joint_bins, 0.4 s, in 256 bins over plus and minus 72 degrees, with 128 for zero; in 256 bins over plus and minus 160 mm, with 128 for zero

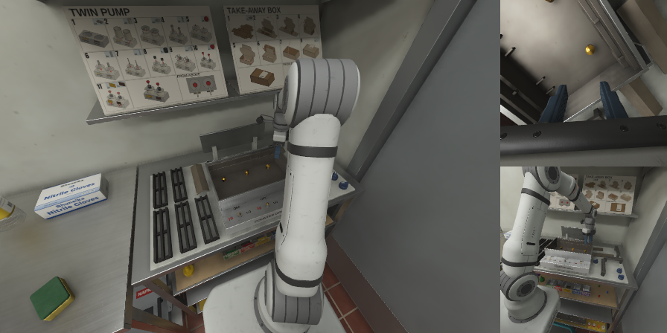R joints 24 21 100 0 60 98, 529 -205 1058, -1 0 -100, 85 -53 -1, 44. Torso joints 505. Base. Camera 1 121 1542, 68 -25 -68, -35 -94 0

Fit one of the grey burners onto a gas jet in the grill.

145 140 114 128 130 83 102 128 128 128 128
